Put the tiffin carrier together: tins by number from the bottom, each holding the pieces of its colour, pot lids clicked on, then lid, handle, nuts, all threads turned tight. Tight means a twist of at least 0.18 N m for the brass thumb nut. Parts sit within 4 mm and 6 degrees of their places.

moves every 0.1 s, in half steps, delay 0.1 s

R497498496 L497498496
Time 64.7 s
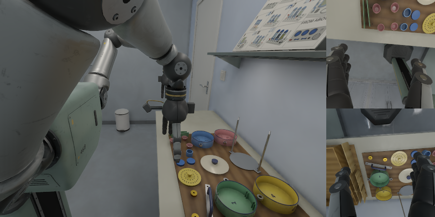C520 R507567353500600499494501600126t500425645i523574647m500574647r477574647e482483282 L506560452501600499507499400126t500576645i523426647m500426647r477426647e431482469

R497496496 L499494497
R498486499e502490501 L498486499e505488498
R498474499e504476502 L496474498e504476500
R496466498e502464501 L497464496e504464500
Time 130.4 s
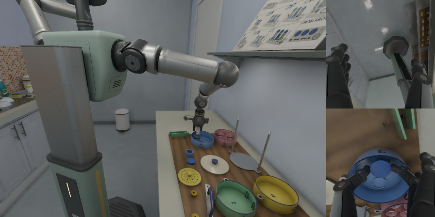C520 R556625459501600501522499597039t500471645i523583643m500527647r477582643e557518393 L363515546501600500594500466126t500576645i523426647m500426647r477426647e317437485

R498496499m500501500
Rt500499500
Rt500499500m500501500
R498494499t500499500m500501500
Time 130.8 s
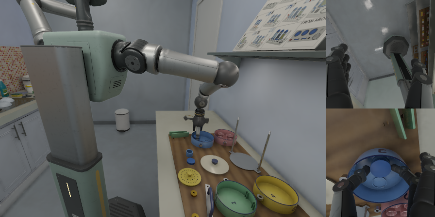C520 R556625459501600501522499597042t500469645i523583643m500529647r477582643e557518393 L364515546501600500594500466126t500576645i523426647m500426647r477426647e317437485

R498480499t500497500m500503500
R497464496500498500500
R493458483500490500500i500507496m500502500r500508496
R486462464500480500500t500499500i500513492r500512493
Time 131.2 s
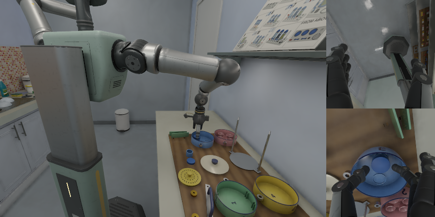C520 R555619458501600501519499598047t500467645i523584642m500532647r477583642e557513391 L364515546501600500594500466126t500576645i523426647m500426647r477426647e317437485

R474476439500462500500i500513491r500513491
R466488414500448500500i500510492r500513491
R462498404500442500500
R460504400500440500500i500508493r500506495
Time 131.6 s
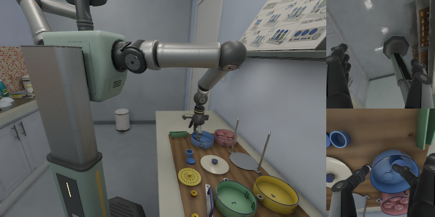C520 R550615444500600501490499599047t500467645i523595636m500532647r477598633e556501385 L364515546501600500594500466126t500576645i523426647m500426647r477426647e317437485

R460506400500440500500r500502498e480430477
R462508404500442500500i500508493r500502498
R464512405500446500500i500504496r500503498
R465518407499452502500i500504496
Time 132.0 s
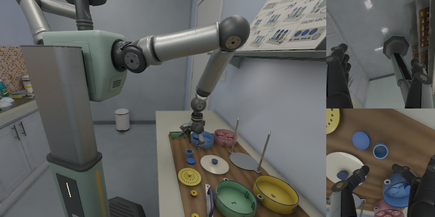C520 R541618420500600501444499583047t500467645i523600631m500532647r477600632e551482379 L364515546501600500594499466126t500576645i523426647m500426647r477426647e317437485

R474522430500468500500r500503497
R482524455500486500500
R491514478500496500500
hold
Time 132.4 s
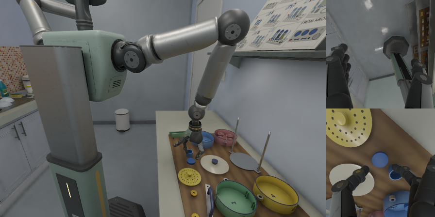C520 R537622409499600501432498573047t500467645i523600632m500532647r477602629e550480379 L364515546501600500594499466126t500576645i523426647m500426647r477426647e317437485

hold
hold
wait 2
R497518501t500497500m500503500
R498536504
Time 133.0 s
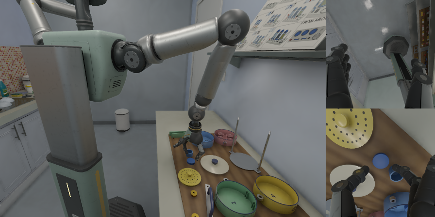C520 R537622409499600501432499573047t500467645i523600632m500532647r477603629e550480379 L364515546501600500594500466126t500576645i523426647m500426647r477426647e317437485

R499538502
R498530499
R498516499m500501500
hold
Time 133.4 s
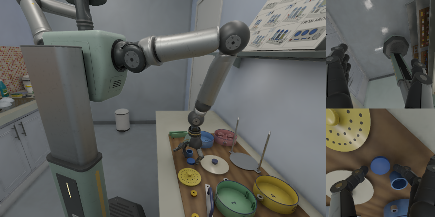C520 R537630409499600501432498573052t500464645i523600632m500534647r477603629e553489380 L364515546501600500594500466126t500576645i523426647m500426647r477426647e317437485

Rt500499500
hold
Rt500502500i500503497m500498500
Rt500506500m500495500
Rt500509500m500491500
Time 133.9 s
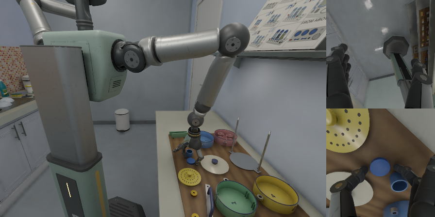C520 R537631409499600501432499573052t500464645i523600632m500534647r477603629e553489380 L364515546501600500594499466126t500576645i523426647m500426647r477426647e317437485

Rt500512500i500503497m500489500
R498498499500500500500t500503499m500496499r500499501
Rt500506498i500501500m500492498r500495504
R498500499i500497502m500491497r500494505
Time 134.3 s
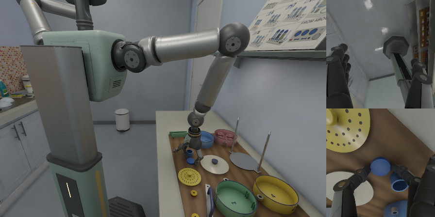C520 R537630409499600501432499573040t500470646i523599632m500528647r477603629e553489380 L364515546501600500594500466126t500576645i523426647m500426647r477426647e317437485

Rt500507499i500495504m500490498r500494505
Rt500506499i500494505r500494505
Ri500493505m500491498r500494505
Ri500495503r500493505
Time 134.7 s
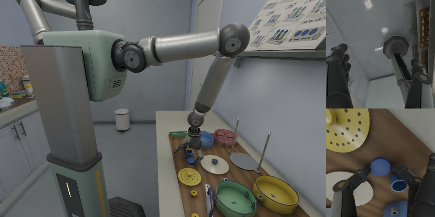C520 R537631410499600501432499573039t500471645i523594636m500527647r477595635e553489380 L364515546501600500594500466126t500576645i523426647m500426647r477426647e317437485

R498496499r500493504
R498482499i500496502
R498466499i500494503r500495503
R501458503i500494504r500494503
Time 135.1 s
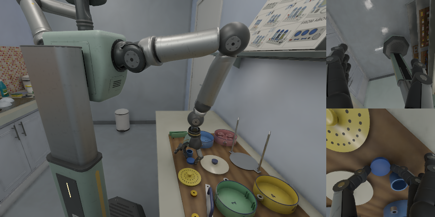C520 R537629410499600501432499573039t500471645i523589639m500527647r477588640e552487380 L364515546501600500594500466126t500576645i523426647m500426647r477426647e317437485

R503460508
R504466520
R508470533
R512478548500502500500
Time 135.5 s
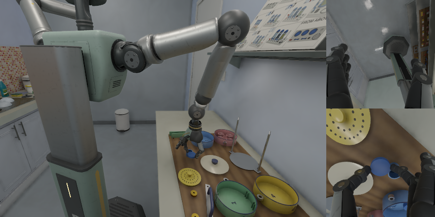C520 R538620413499600501432499573039t500471645i523584643m500527647r477582643e550480379 L363515546501600500594500466126t500576645i523426647m500426647r477426647e317437485

R516484559i500501499
R513492555500502500500
R508496539
R502498519i500499500
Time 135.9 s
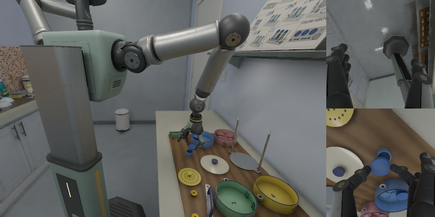C520 R541617424499600501433499574039t500471645i523584642m500527647r477582643e552484380 L364515546501600500594500466126t500576645i523426647m500426647r477426647e317437485

hold
hold
hold
hold
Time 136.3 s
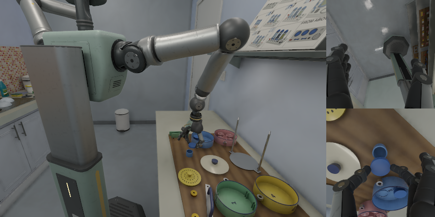C520 R541617426499600501433499574039t500471645i523583643m500527647r477582643e552485381 L364515546501600500594500466126t500576645i523426647m500426647r477426647e317437485

hold
R489510490
R479520483
R479524483
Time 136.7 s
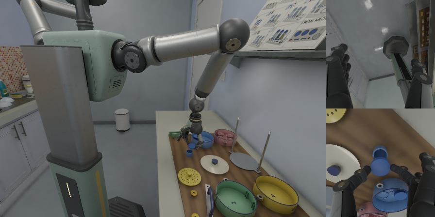C520 R540620425499600501433499574039t500471645i523583643m500527647r477582643e553487381 L364515546501600500594500466126t500576645i523426647m500426647r477426647e317437485

R485526486
R490520493
R495514496
hold
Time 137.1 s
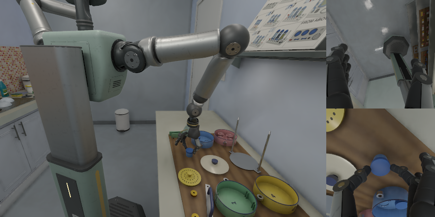C520 R537624423499600501433499574039t500471645i523583643m500527647r477582643e553489381 L364515546501600500594500466126t500576645i523426647m500426647r477426647e317437485

R498500499
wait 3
Rt500504499i500499500m500493498
R498496499t500501500i500499500m500498500
Rt500499500i500501500m500501500
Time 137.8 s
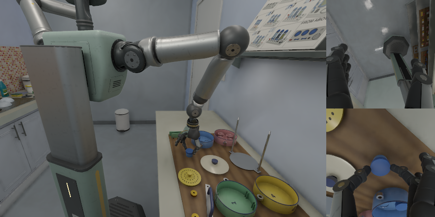C520 R537625423499600501433499574039t500470645i523582643m500528646r477582643e553490382 L364515546501600500594500466126t500576645i523426647m500426647r477426647e317437485

Ri500501500
Rt500499500m500501500
R499496497t500499500m500501500
R498486499498500499500t500497500m500502500
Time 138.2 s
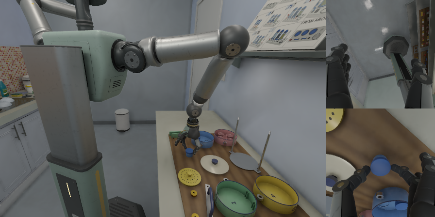C520 R537624423499600501433499574042t500469645i523583643m500529647r477582643e553490382 L364515546501600500594500466126t500576645i523426647m500426647r477426647e317437485

R496476498
R496482498t500498500i500505497r500506497
Ri500512492m500501500r500513492
R498498499i500513491r500516490
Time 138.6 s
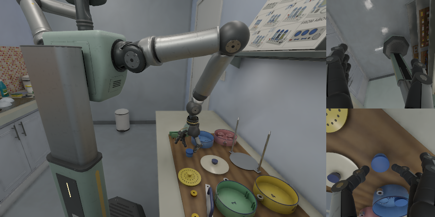C520 R537621423499600500433500574046t500467645i523587640m500531647r477587640e553487381 L363515546501600500594499466126t500576645i523426647m500426647r477426647e317437485

Ri500511492r500513491
Rt500502500i500511492m500498500r500510492
R498498499t500505500m500494500
R498496499t500509500m500491500
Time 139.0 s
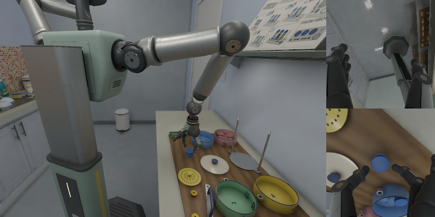C520 R537621423499600500433500574045t500467645i523600631m500530647r477600631e553487381 L364515546501600500594500466126t500576645i523426647m500426647r477426647e317437485

Rt500511500m500489500
Rt500512500m500489500
Rt500508498i500498501m500488496r500498502
Rt500501500i500499500m500499500r500500501
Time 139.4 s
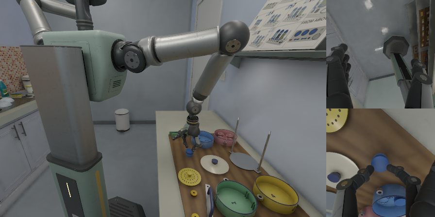C520 R537621423499600500433500574022t500479645i523603629m500519647r477603629e553487381 L364515546501600500594500466126t500576645i523426647m500426647r477426647e317437485

Rt500502500m500499500
Rt500505499i500501500m500494499r500499501
R498506499t500516494i500499502m500477490r500497503
R498514499t500501501i500501500m500501501r500501499
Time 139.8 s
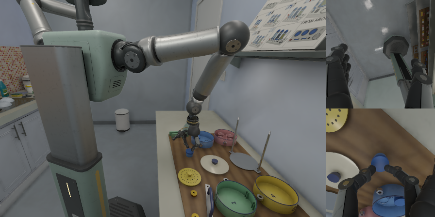C520 R537621423499600500433500574012t500482644i523603629m500513645r477601631e553487381 L364515546501600500594500466126t500576645i523426647m500426647r477426647e317437485

R499514497r500502498
R499512497t500494503
R499512497
R498516499t500495502m500506502
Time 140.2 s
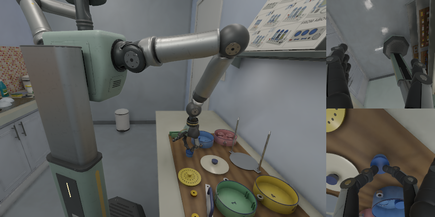C520 R537623423500600500433500574007t500486643i523602629m500512645r477602630e553489382 L363515546501600500594499466126t500576645i523426647m500426647r477426647e317437485

R499516497t500494502
R499514497500500500500t500493503m500507503
Rt500492503m500508503
Rt500491503m500509503
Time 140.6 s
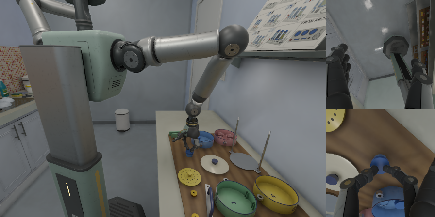C520 R537623423501600500433501574007t500486643i523602629m500512645r477602629e554490382 L363515546501600500594499466126t500576645i523426647m500426647r477426647e317437485

R501512498t500489504m500512504
R499494497t500484504m500517504
R499474497502494501500t500478503m500522503
R501470498500466500500t500482501m500519500
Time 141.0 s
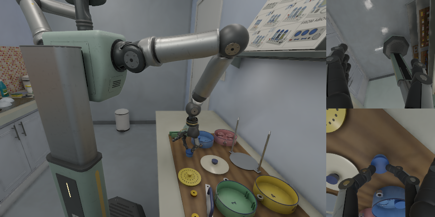C520 R537622423500600500432500574027t500477646i523602629m500522648r477602629e553490382 L363515546501600500594499466126t500576645i523426647m500426647r477426647e317437485

R498476499500438500500t500490499m500509499
R496488498500426500500t500494499m500505499
R497496496500426500500m500501499
R499500497500424500500
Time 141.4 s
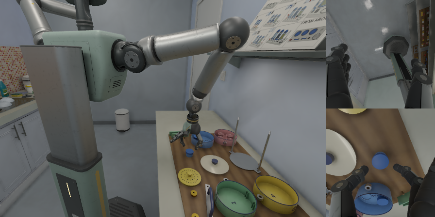C520 R537618423500600500404500529053t500464646i523602629m500535647r477602629e552485382 L363515546501600500594499466126t500576645i523426647m500426647r477426647e317437485

R500504500500424500500
R500506500500424500500e502510496
R499506497500424500500
R499506497500426500500
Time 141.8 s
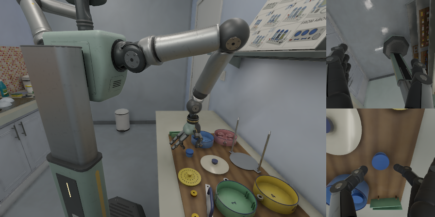C520 R537619423499600500402499479054t500463645i523602629m500535647r477602629e553485382 L364515546501600500594500466126t500576645i523426647m500426647r477426647e317437485

R498506499500430500500
R498504499500446500500
R498500499500468500500
R498500499500486500500
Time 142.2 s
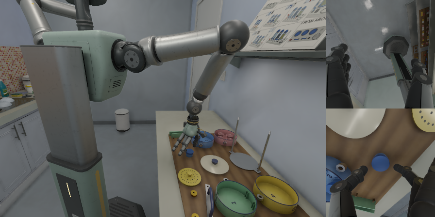C520 R538621423499600499423499436054t500463645i523602629m500535647r477602629e553487382 L364515546501600500594500466126t500576645i523426647m500426647r477426647e317437485

hold
hold
hold
R497512496
R496524498
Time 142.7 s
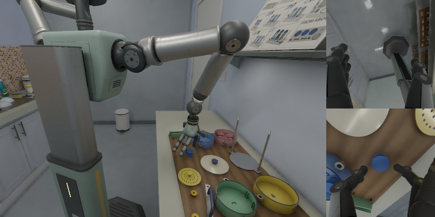C520 R537621423499600499424499435054t500463645i523602629m500535647r477602629e553488382 L364515546501600500594500466126t500576645i523426647m500426647r477426647e317437485

R498526499
R498520499
R497510496
hold
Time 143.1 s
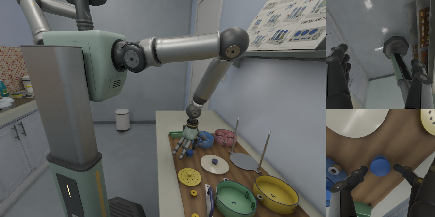C520 R537626423499600499424499435054t500463645i523602629m500535647r477602629e554492383 L364515546501600500594500466126t500576645i523426647m500426647r477426647e317437485

R498498499
hold
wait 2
Rt500504500m500496500
Rt500507500m500493500
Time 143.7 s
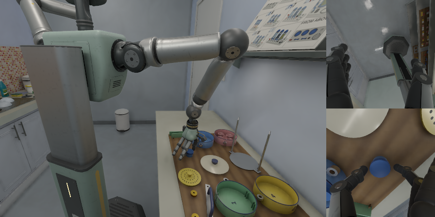C520 R537627423499600499424499435053t500463645i523602629m500535647r477602629e554492383 L364515546501600500594500466126t500576645i523426647m500426647r477426647e317437485

Rt500511500m500490500
hold
Rt500505499i500499501m500494499r500498501
Rt500505498i500496504m500491497r500494505
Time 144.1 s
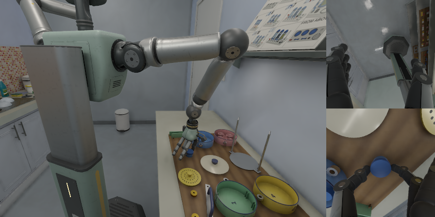C520 R537626423499600499424499435040t500470646i523602629m500529647r477602629e554492383 L364515546501600500594500466126t500576645i523426647m500426647r477426647e317437485

Ri500493506r500494505
R500500500t500507498i500492506m500490497r500494505
Ri500494505m500491498r500494505
R498498499i500495504r500493505
